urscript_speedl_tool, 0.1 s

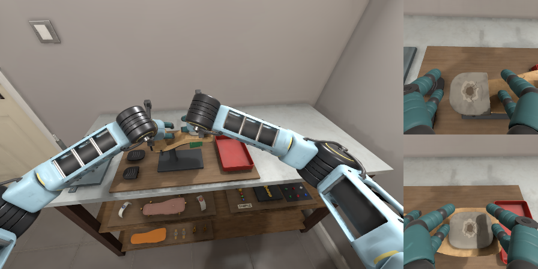R -13 340 463, -7 69 72, 99 0 10, 46, tips 19 -31 131, 19 31 131, -19 42 132, -19 -42 132. L -164 365 447, -6 70 72, 99 -2 11, 90, tips 19 53 131, 19 -53 131, -19 -53 131, -19 53 131. Base. Camera 536, 0 64 77, 100 0 0

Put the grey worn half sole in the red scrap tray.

speedl(in_tool([0.039, 0.001, -0.035, 0.00, 0.00, 0.00]), a=5) # right
rq_move(149) # right
set_thumb([0.000, 0.000, 0.000]) # right
set_index([0.000, 0.000, 0.000]) # right
set_middle([0.000, -0.022, -0.008]) # right
set_ring([0.000, 0.020, -0.010]) # right
speedl(in_tool([0.001, 0.000, 0.005, 0.00, 0.00, 0.00]), a=5) # left
rq_move(49) # left
set_thumb([0.000, 0.000, 0.000]) # left
set_index([0.000, 0.000, 0.000]) # left
set_middle([0.000, 0.000, 0.000]) # left
set_ring([0.000, 0.000, 0.000]) # left
set_base([0.000, 0.000, 0.00])
